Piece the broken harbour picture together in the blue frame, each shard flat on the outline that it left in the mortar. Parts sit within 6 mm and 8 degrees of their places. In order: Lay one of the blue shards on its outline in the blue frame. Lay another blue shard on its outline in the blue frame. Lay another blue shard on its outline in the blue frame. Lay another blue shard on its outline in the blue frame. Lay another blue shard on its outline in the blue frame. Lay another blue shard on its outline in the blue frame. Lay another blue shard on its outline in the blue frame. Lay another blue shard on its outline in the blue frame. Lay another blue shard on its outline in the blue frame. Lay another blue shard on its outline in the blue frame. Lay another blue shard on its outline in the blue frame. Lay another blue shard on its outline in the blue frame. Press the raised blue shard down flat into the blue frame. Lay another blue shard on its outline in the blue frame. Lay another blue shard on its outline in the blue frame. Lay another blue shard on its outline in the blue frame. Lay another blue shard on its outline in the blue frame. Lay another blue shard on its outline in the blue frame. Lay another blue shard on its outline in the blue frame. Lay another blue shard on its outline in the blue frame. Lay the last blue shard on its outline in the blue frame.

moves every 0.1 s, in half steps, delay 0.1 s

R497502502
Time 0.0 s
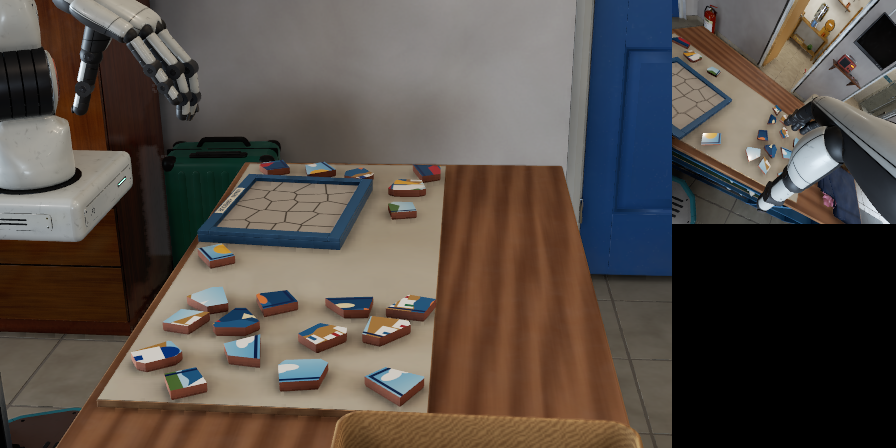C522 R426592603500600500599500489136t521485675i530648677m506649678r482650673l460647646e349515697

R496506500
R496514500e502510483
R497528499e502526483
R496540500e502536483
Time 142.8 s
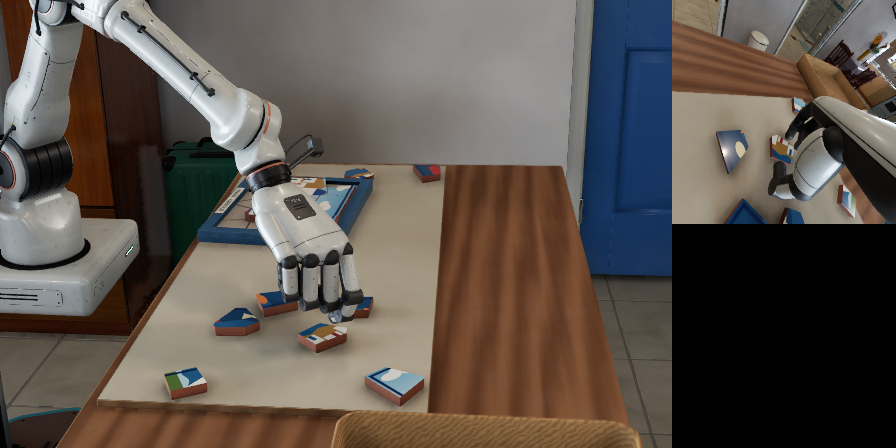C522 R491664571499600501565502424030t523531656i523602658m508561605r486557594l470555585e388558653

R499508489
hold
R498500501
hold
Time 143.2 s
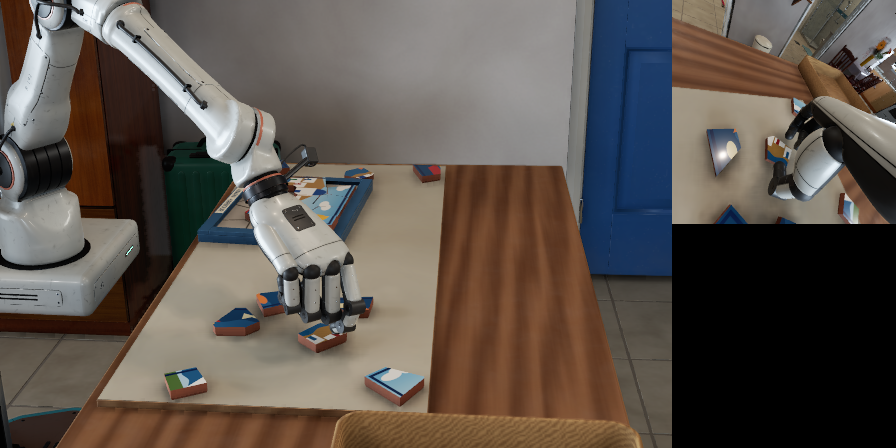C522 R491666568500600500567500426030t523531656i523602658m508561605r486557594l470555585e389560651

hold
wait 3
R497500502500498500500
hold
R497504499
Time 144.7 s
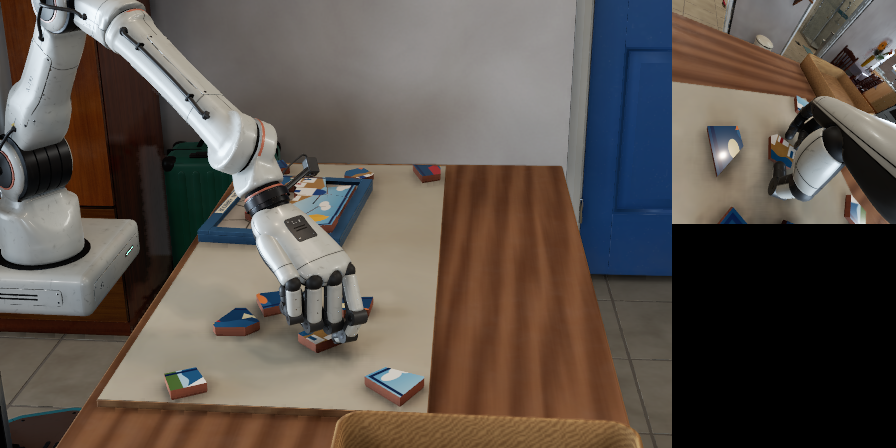C522 R492670568500600500568500426030t523531656i523602658m508561605r486557594l470555585e390561649

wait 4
R497498502
hold
hold
hold
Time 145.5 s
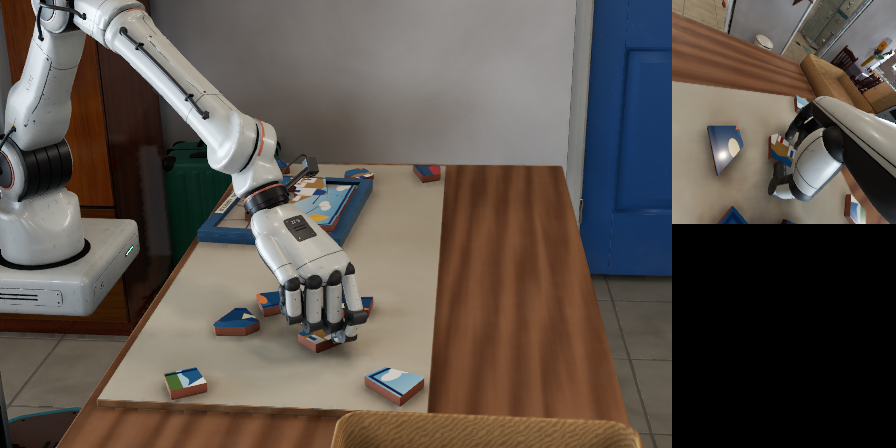C522 R492669568500600500568500426030t523531656i523602658m508561605r486557594l470555585e390561650

Rt501505498i501495498
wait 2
Ri500495500
Rt500505500i500495500
Ri500501500
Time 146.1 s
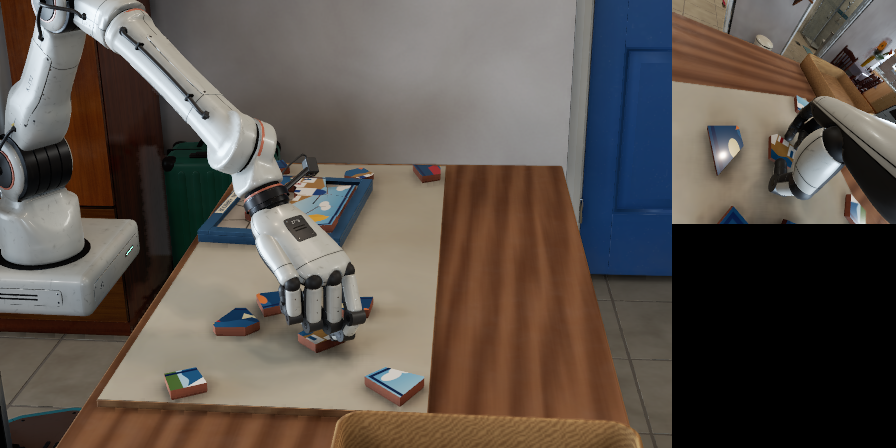C522 R492669568500600500568500426022t524535655i524596657m508561605r486557594l470555585e390561650

Rt500504498i500496498m500500499r500500499l500500499
Rt501509497i502491496m501500496r500500496l501501496
Rt501512495i502485494m501500495
Rm500500495r500500496l501501496
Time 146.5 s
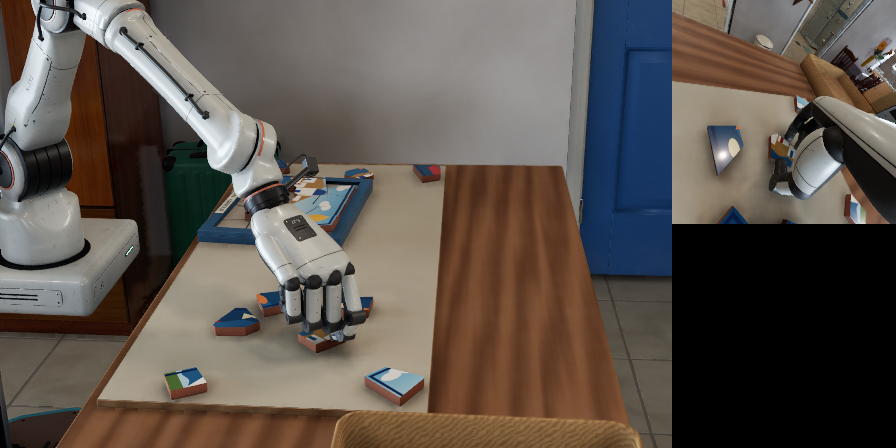C522 R492669568500600500568500426021t524537655i524597656m509561602r486557591l470556582e390561650

Rt501514495m500500495r500500496l501501496
Rm500500496r500500496
Rm500500496r499501496l500501497
Rm500500496r499501496l500501497
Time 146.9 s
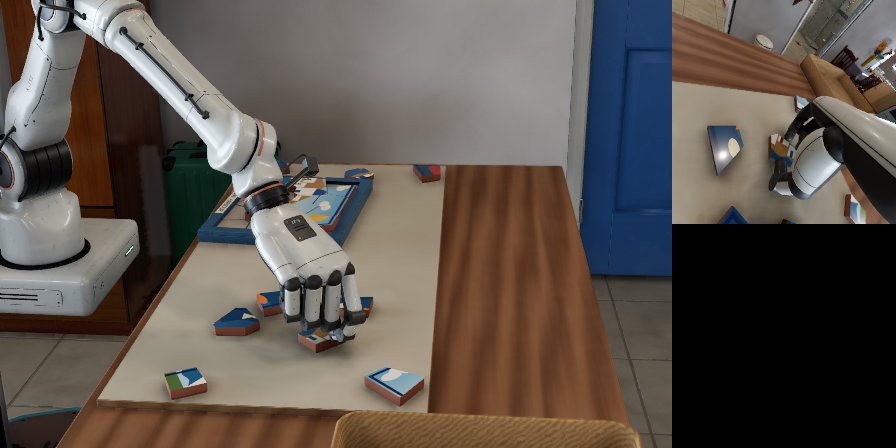C522 R492669568500600500568500426021t524536655i524597656m509562596r486557586l470557578e390561650

Rm500500496r500501496l500501497
R498498501m500501496r500501496l500501497
R498496501
R498486501m500502498r499502498l500501498
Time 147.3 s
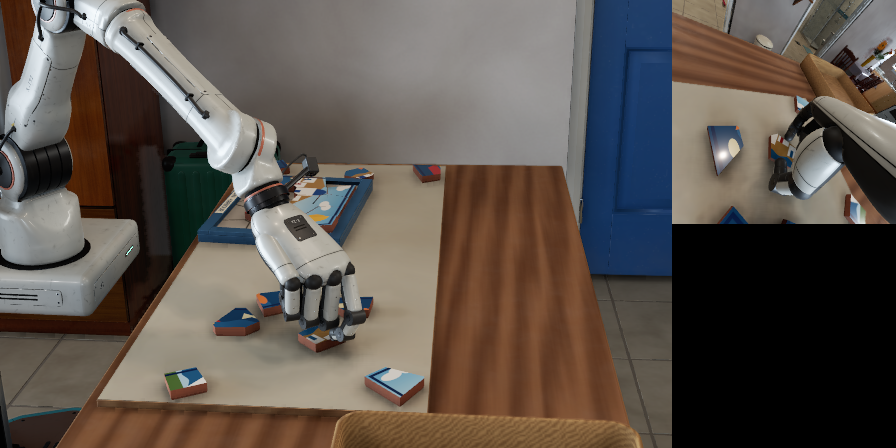C522 R492669568500600500568500426022t524536655i524597656m509562591r486558581l469559574e390561650

R497474502
R496464509500498500500
R493462529500494500500m500500499r500502499
R488466557500490500500
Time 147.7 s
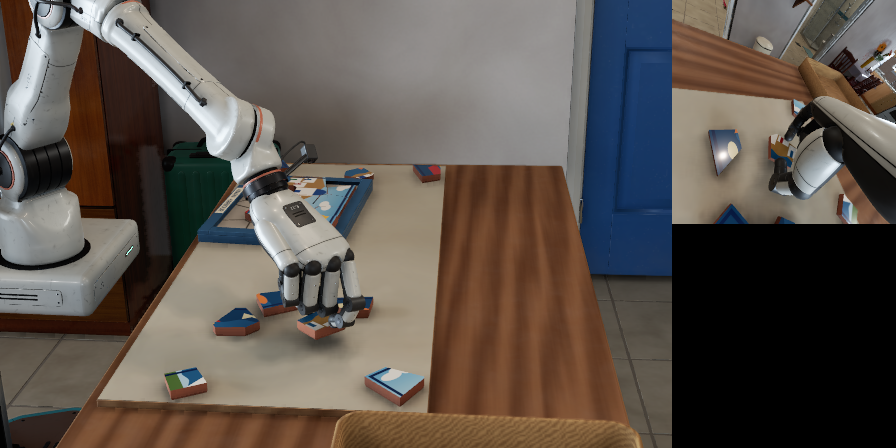C522 R492663569500600500568500427023t524536655i524597656m509564590r486560580l469559572e389559651

R482470588500488500500
R481476606500488500500
R481484614500486500500t501506499i501494500
R481494614503486501500t499490504i498505505m500498512r500497510l501497509
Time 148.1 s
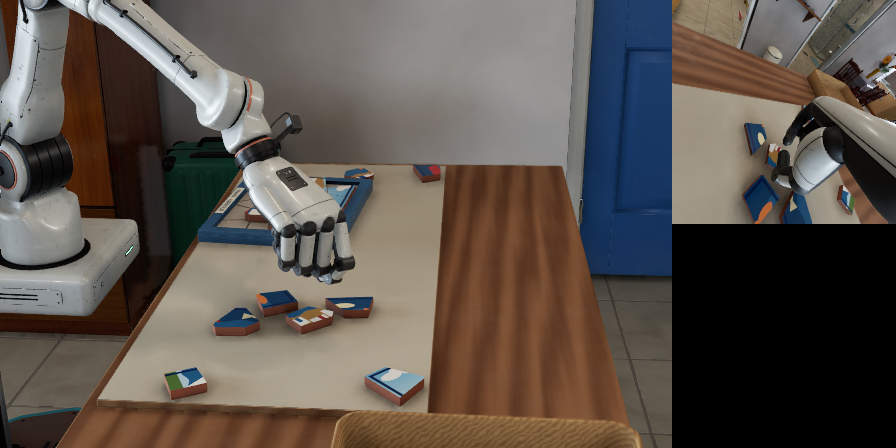C522 R488657589500600499574499433002t525550650i526583651m509564589r486561579l469559572e380553661

R484498575t499494504i499502505m500498517r500496515l501496513
Rt500499503i500500503r500497512
Rt500506501
R500502500503498501500t500507500i500496500
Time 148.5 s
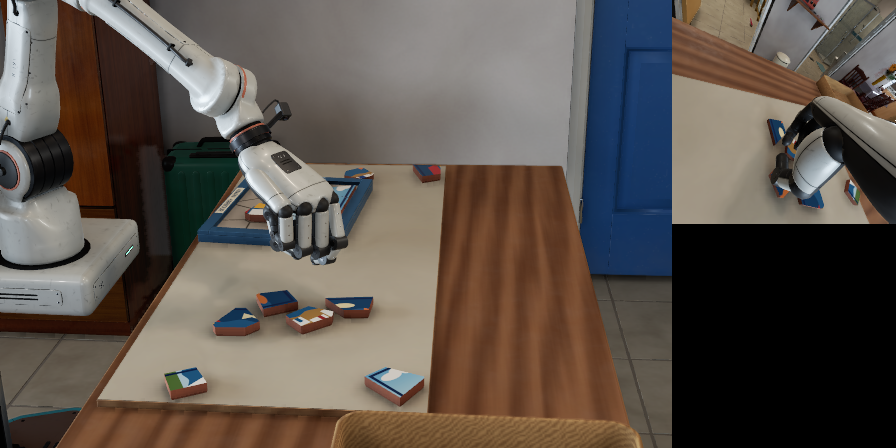C522 R486657601500600499578499437005t524546654i526584656m509561605r486557593l470555585e372550669

Rt500505500i500496500
Ri500496500
Rt500503500i501495500
Rt500503500i501495500
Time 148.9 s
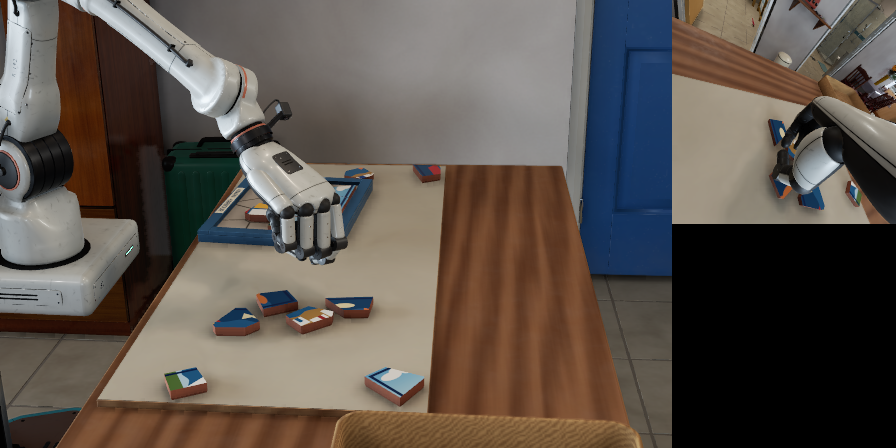C522 R486657601500600500578500438000t525552654i526580657m509561606r486557594l470555585e373551668

Rt500504500i501495500
Rt500504500
R498500476500508500500t500494500i499509500
R497500433500522500500t500487502i498515500
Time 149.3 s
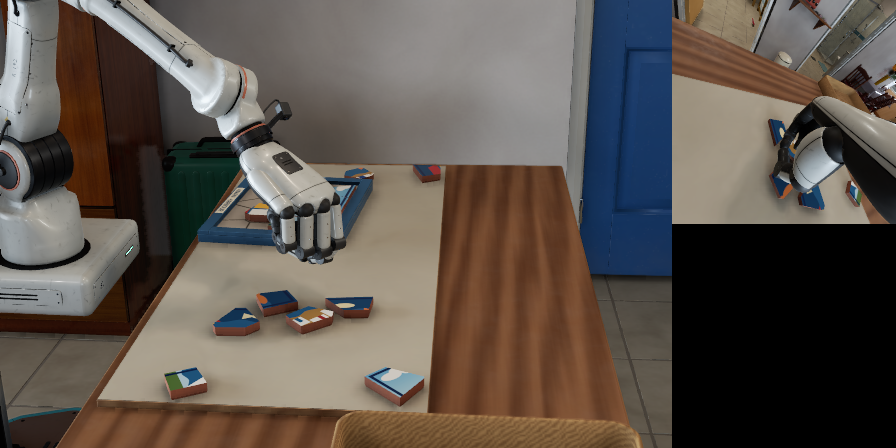C522 R486657601500600500578500437000t524556655i527575657m509561606r486557594l470555585e373551668

R498518410500528500500t499482502i497519500
R498550414499526498500t499483500i497517500
R497556440497518499500t499487501i498512502
R497530474t499493500i499507501
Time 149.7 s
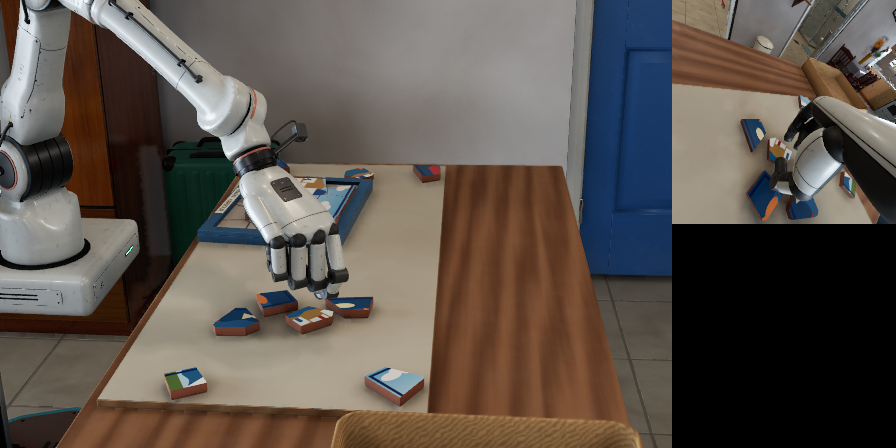C522 R486663583500600501565501424023t524536656i524598657m509562606r486557594l470555585e380554661

hold
hold
hold
hold
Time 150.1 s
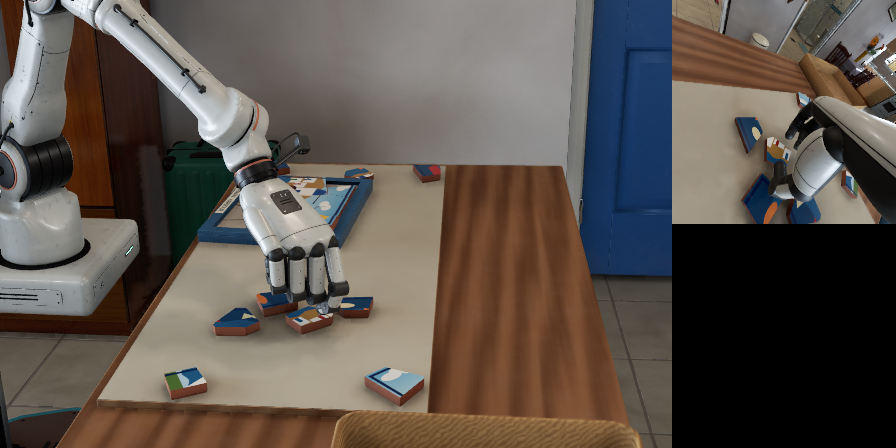C522 R487665581500600500563500423029t523531656i523602658m509562606r486557594l470555585e383555659

hold
hold
R497506499500502500500
R497514499
R498518501502502499500
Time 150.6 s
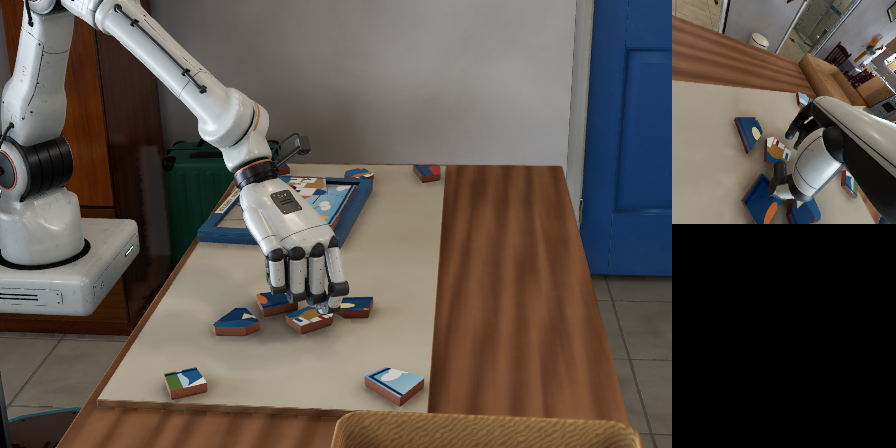C522 R487665581500600500563500422029t523531656i523603658m509562606r486557594l470555585e383555659

R497516502
R497512502500500500500
R498510501
hold
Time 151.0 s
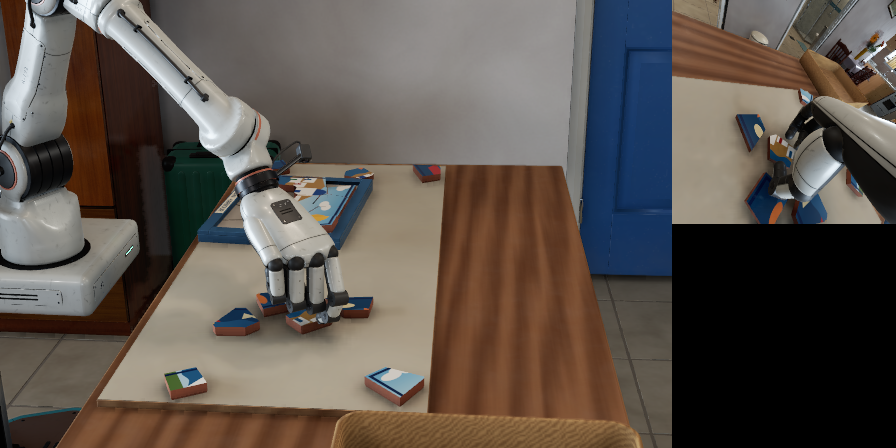C522 R486669582500600500562500422030t523531656i523603658m509562606r486557594l470555585e384555658

hold
hold
Rt502510499i501495499
hold
hold
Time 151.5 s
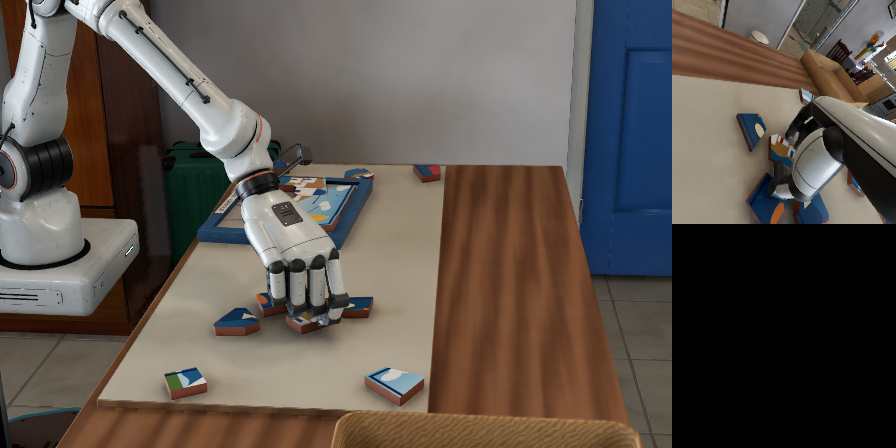C522 R487670582500600500562500422027t523533656i523601658m509562606r486557594l470555585e384556658

Rt500498499
Rt500502498i501494498m500500498r500500499l501500498
Rt500508496i501489496m500499495r500500496l501500496
Rt501513495i502486494
Rm500500495r500500496l501501496
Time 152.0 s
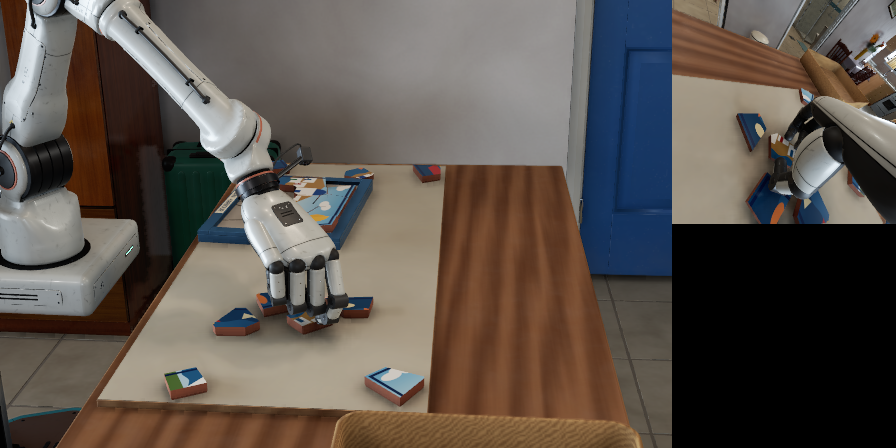C522 R487670582500600500562500422021t524537655i524598657m509561603r486557592l470555583e384556658

Rt501514495m500500495r500500496l501501496
Rr500500496
Rm500500496r500501496l500501497
Rm500500496r500501496l500501497
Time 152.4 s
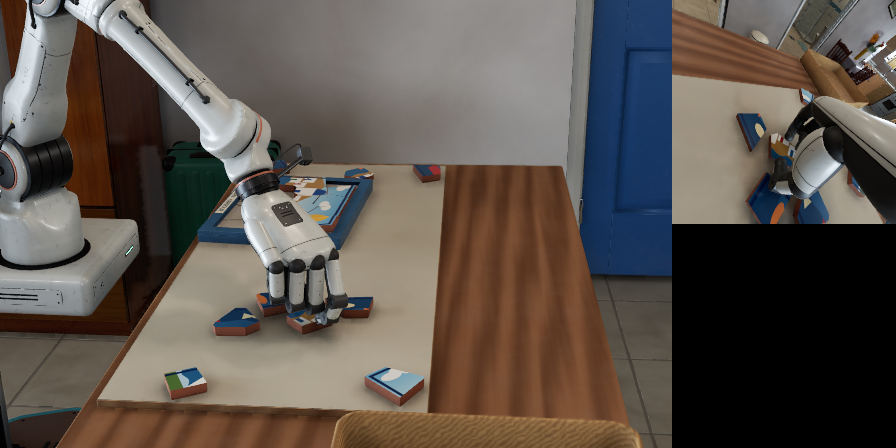C522 R487670582500600500562500422021t524537655i524598657m509561597r486557587l470556578e384556658

hold
R497498499m500501496r499501496l500501497
R497494499
R497484502
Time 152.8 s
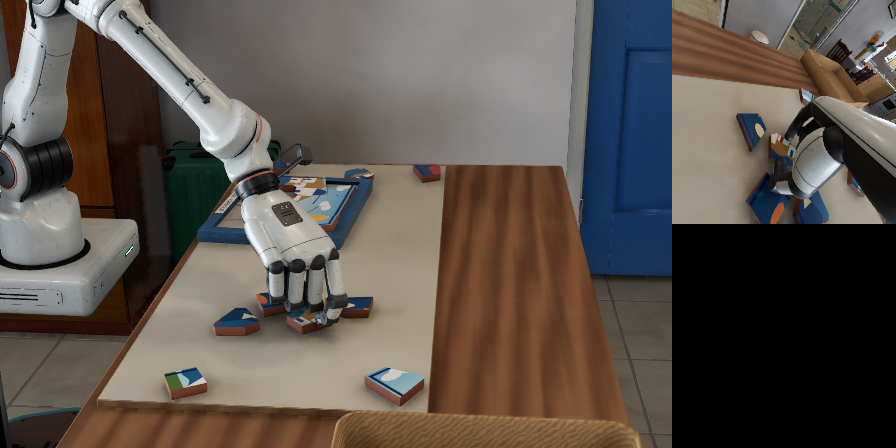C522 R487669581500600500562500422021t524537655i524598657m509561593r486558582l470558575e384556658

R497472502m500502498r500502499l500501499
R497464511500498500500
R495464528500494500500
R491466558500490500500r499502499
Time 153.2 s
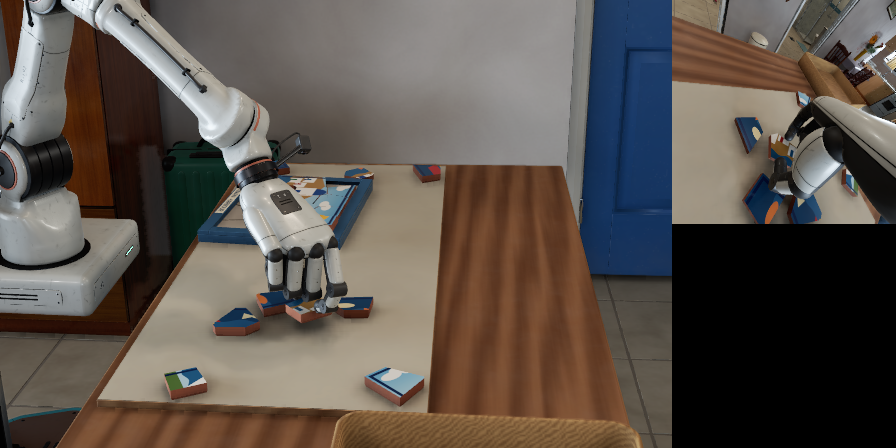C522 R486664582500600500563500422022t524537655i524598657m509564589r486559580l469559573e382554660

R485470588500486500500
R482476608500482500500
R483484614501482502500
R483492614503482501500
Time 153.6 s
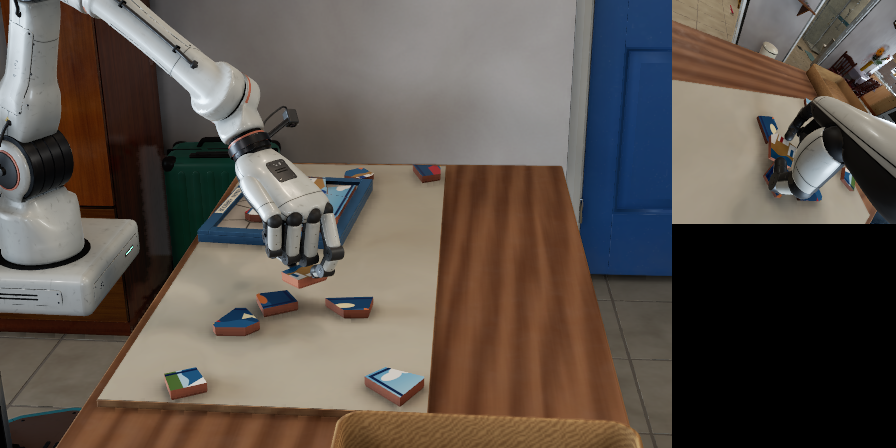C522 R484658599501600499570499429022t524537655i524598657m509564589r485561580l469559573e372550669

R482498613503484501500
R482500613503484501500
R483502614503482501500
R482502615503482501500
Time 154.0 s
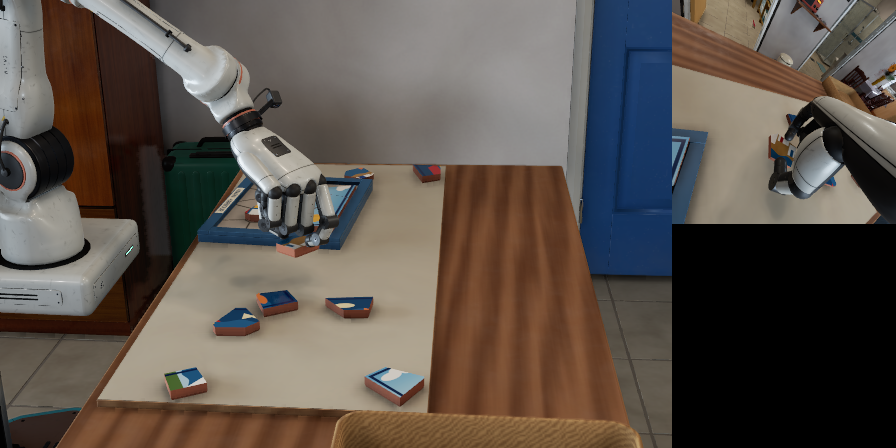C522 R480656627500600499580499439022t524537655i524598657m509564589r485561580l469559573e357548678

R482502613504482503500
R484502612504482503500
R485502613504484500500
R483500614504484500500
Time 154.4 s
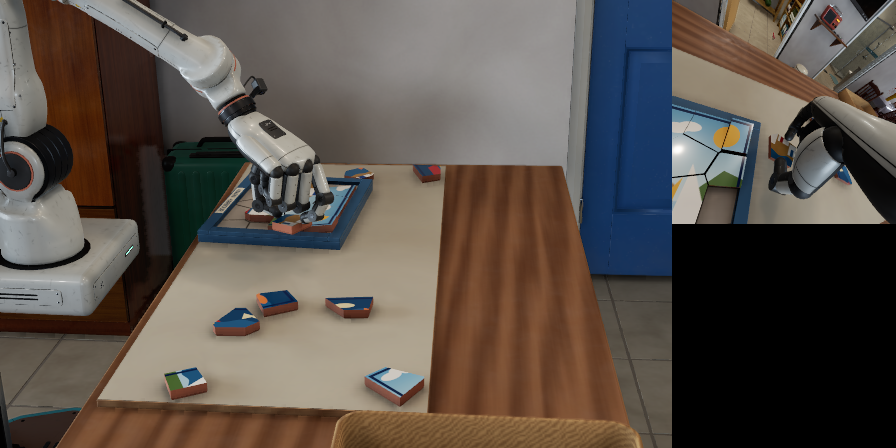C522 R477656648500600498586499449022t524537655i524598657m509564589r485561580l469559573e350549680

R482500615503482501500
R483502617503482501500
R483506617504482503500
R484510607504482503500
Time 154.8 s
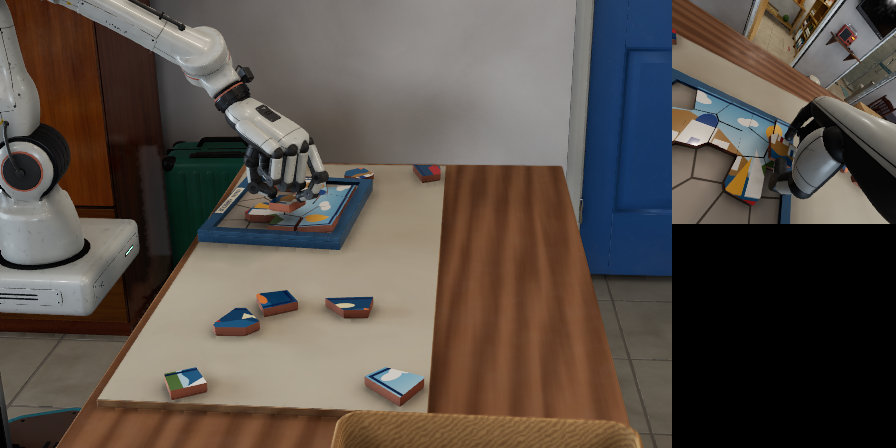C522 R473656673501600498592499460022t524537655i524598657m509564589r485561580l469559573e342550678

R486514595505482502500
R489516575504484500500
R490514551503488501500
R493510529
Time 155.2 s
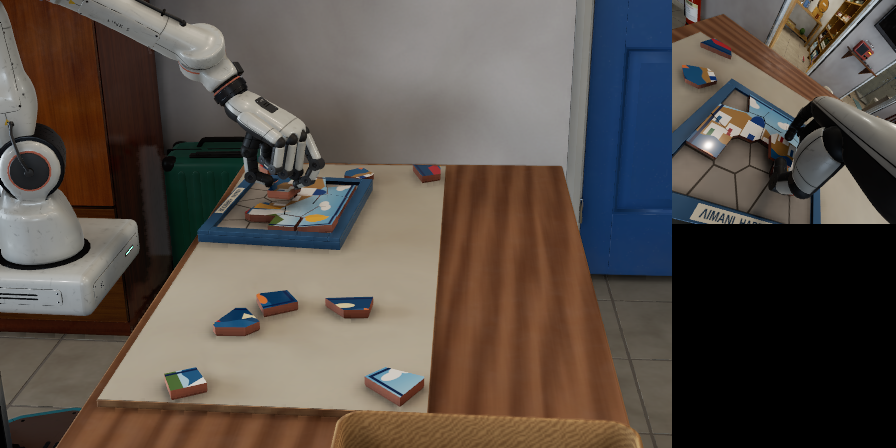C522 R470658693500600499596499471022t524537655i524598657m509564589r485561580l469559573e343550675

hold
R497502504
hold
hold
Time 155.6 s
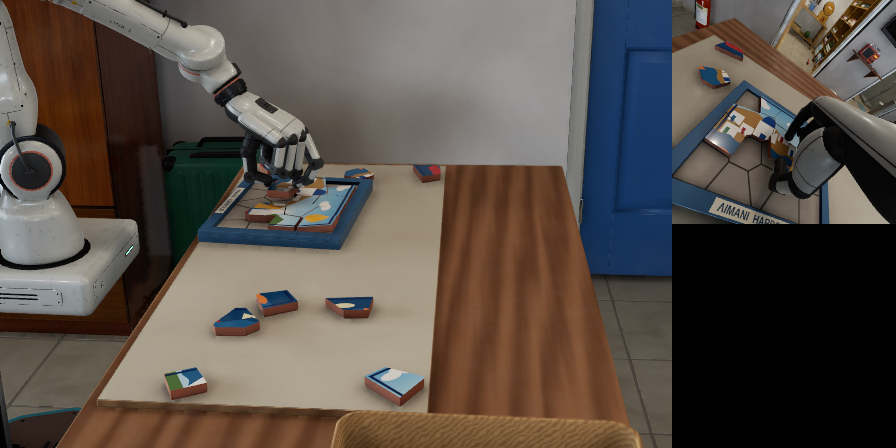C522 R470660697500600500597500474022t524537655i524598657m509564589r485561580l469559573e344549675

hold
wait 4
R499500498
hold
hold
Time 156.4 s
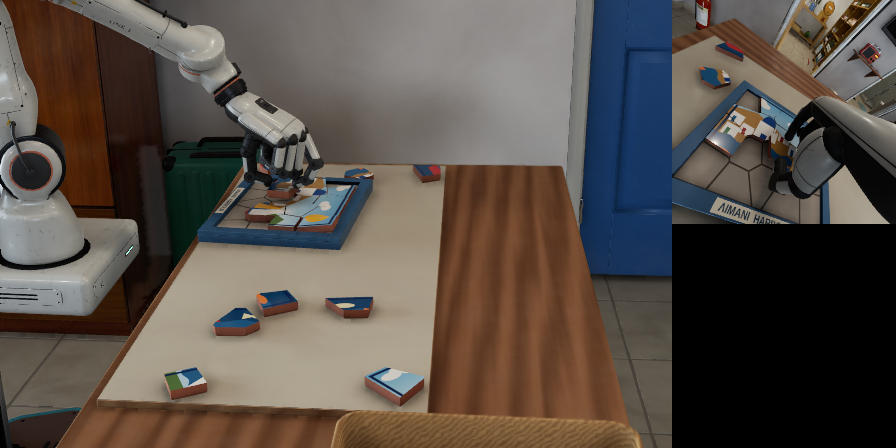C522 R470660697500600500597500474022t524537655i524598657m509564589r485561580l469559573e344549675

hold
R493502499502500499500
R491504500502498499500
R489506501503498501500
R489508501503498501500
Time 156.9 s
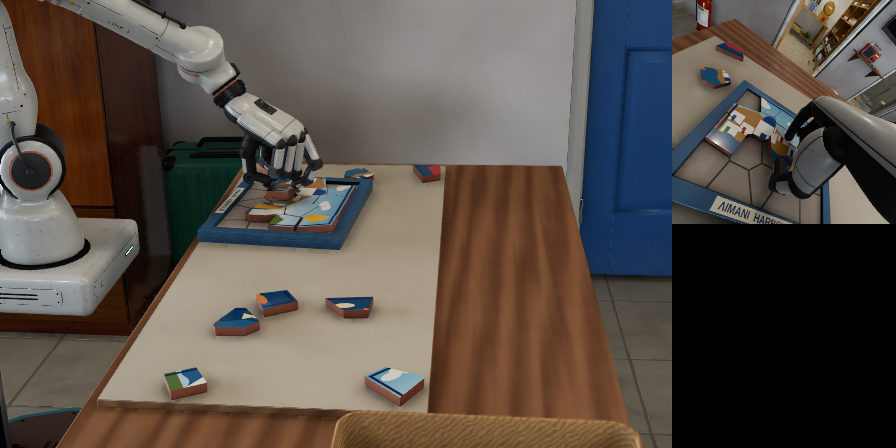C522 R469660697500600501597500475022t524537655i524598657m509564589r485561580l469559573e343549675

R491510500
R494512501502500499500
R498512501
R501510497
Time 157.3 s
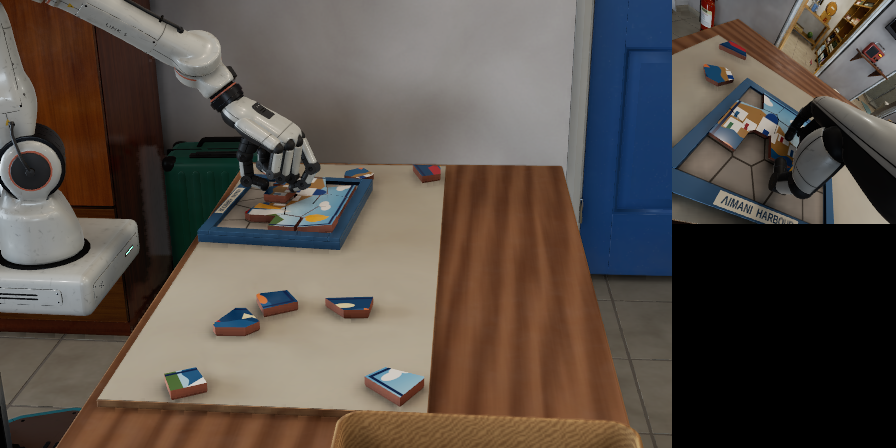C522 R468662697500600502597501475022t524537655i524598657m509564589r485561580l469559573e343550675

R501510497
R499508498
R499504498
R497504499
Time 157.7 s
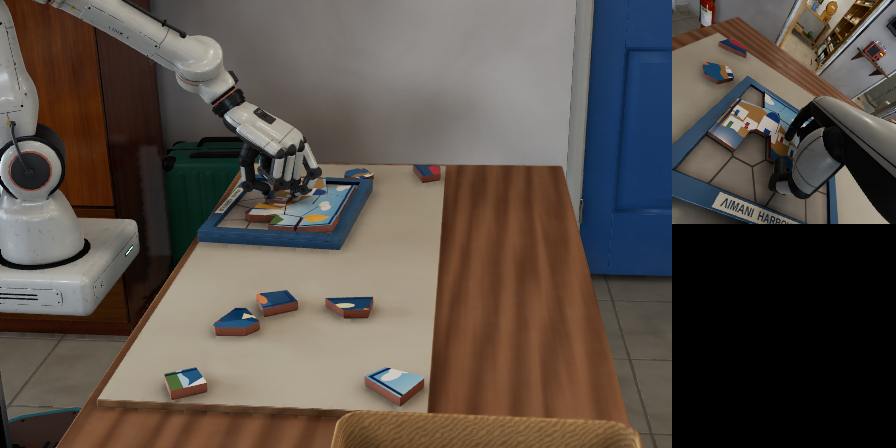C522 R469664697500600502597501475022t524537655i524598657m509564589r485561580l469559573e344549676

R497504499
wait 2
Rt500512496i502488496
Rt500505498i501495498
Rt500499500i500501500
hold
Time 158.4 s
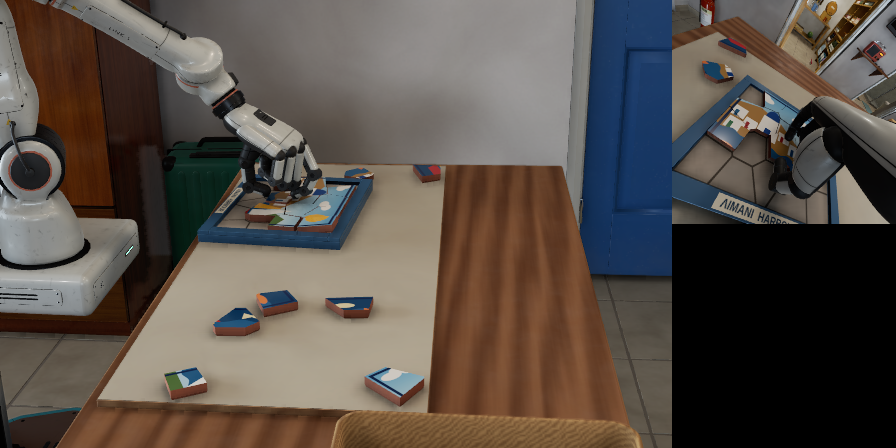C522 R469665697500600502597501475022t524537655i524598657m509564589r485561580l469559573e345549676

Rt500498500i500502500
Rt499496500i499503500m500499505r500498503l501498503
Rm500499508r501496505l501497504
Ri500501500m500499508r500497509l501497508
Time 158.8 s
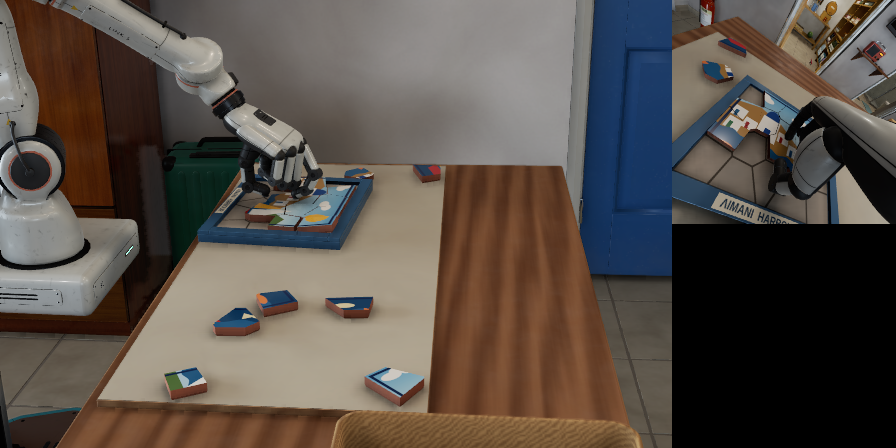C522 R469665697500600502597501475025t524535655i523600657m509564590r485560580l469559573e345549676

Rm500500508r500499506
Rm500499507r500500504l501499505
Rm500499506r500500503
R497498499r500500503l501500503
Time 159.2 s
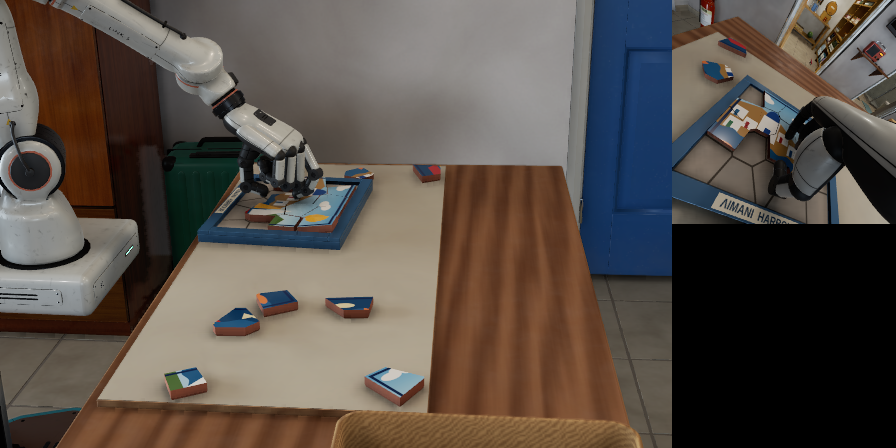C522 R469665697500600502597501475028t523533655i523601657m509562602r486557589l469555581e345549676

R497496499r500500503
R497490499m500500501r500500503
R497484499l500500501
R505480488
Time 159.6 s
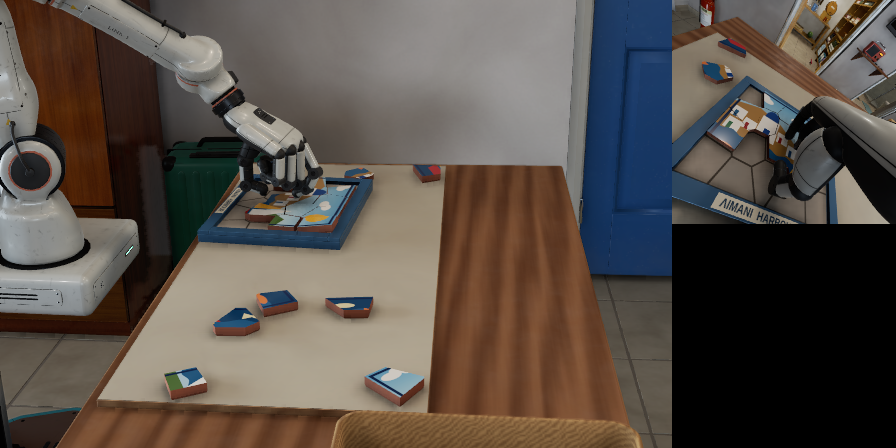C522 R469664697500600502597501475027t523533655i523601657m509562605r486557593l470555584e344549676

R516480471
R533482445498502501500
R550486422498504501500
R557492409
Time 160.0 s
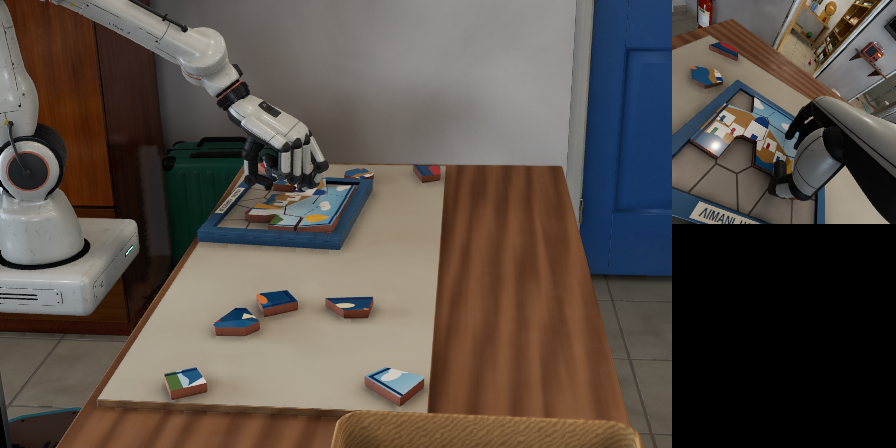C522 R473659690500600502597501475027t523533655i523601657m509562605r486557594l470555585e345549677

R557498404497504499500
R553504414
R546510426496504497500
R532512443
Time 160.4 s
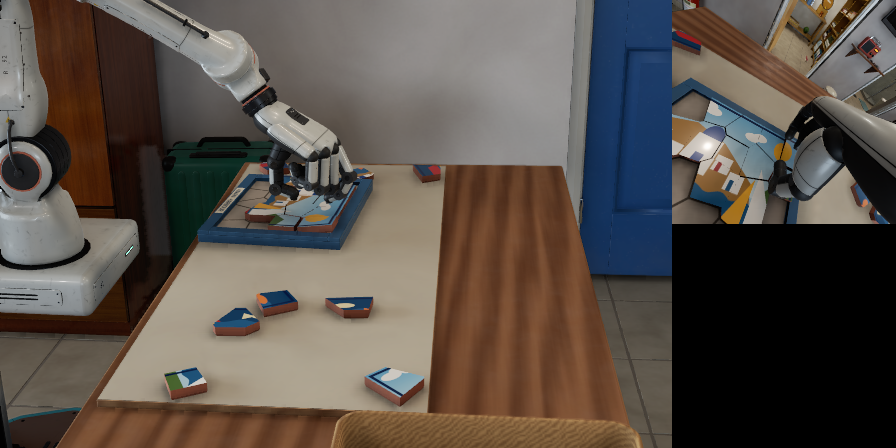C522 R486658671498600502596502473027t523533655i523601657m509562605r486557594l470555585e357548679

R520510462
R508506482
R502502495
hold
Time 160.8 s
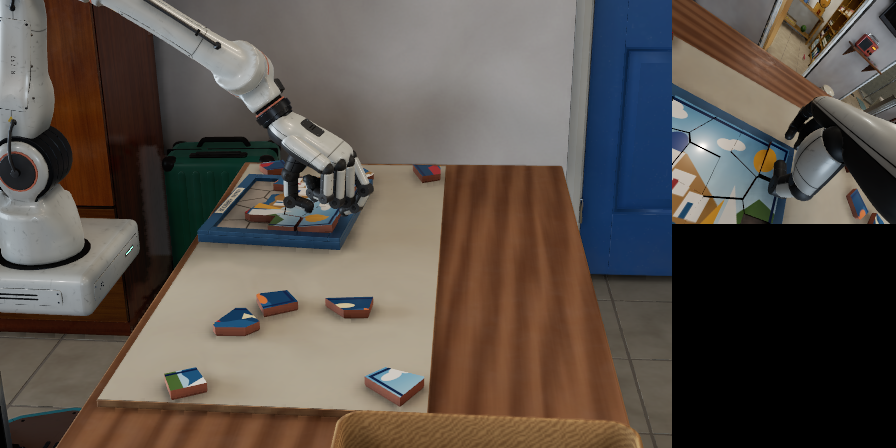C522 R492661663499600501596501472027t523533655i523601657m509562605r486557594l470555585e364549678

hold
hold
hold
hold
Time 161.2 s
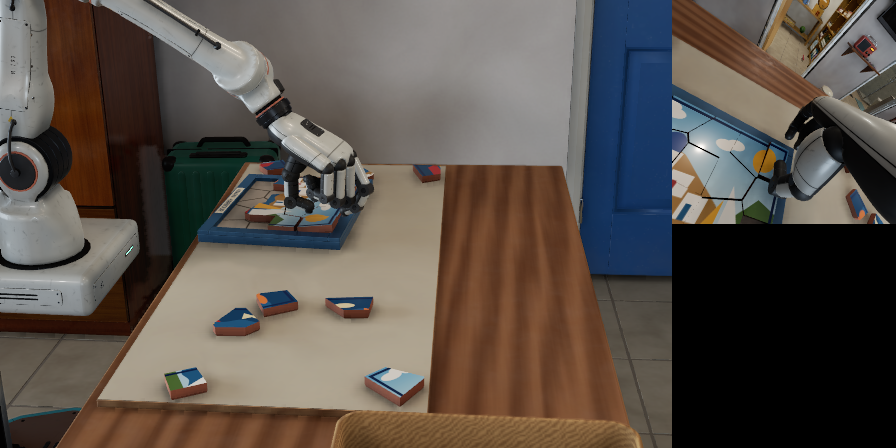C522 R492661662500600500596500471027t523533655i523601657m509562605r486557594l470555585e364549678

R496502500
R494506501
R493510504
R493512504499500498500
R492512502
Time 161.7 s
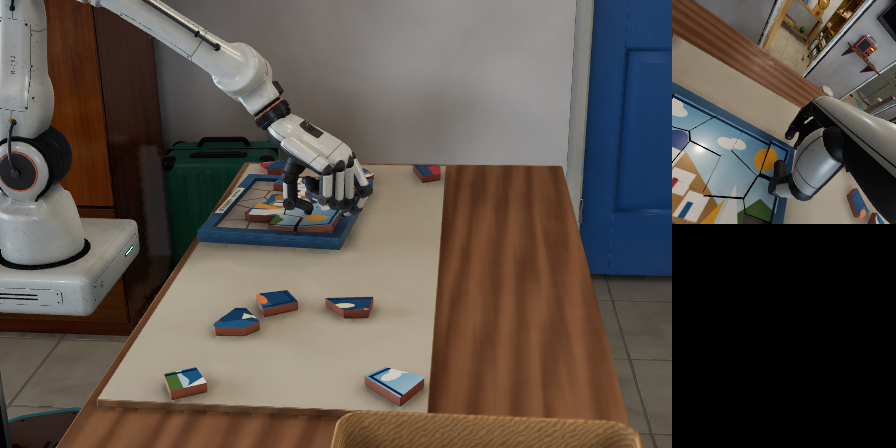C522 R491662663500600500596500471027t523533655i523601657m509562605r486557594l470555585e363549678

R494510501
R497510499
R496508500
R489504501
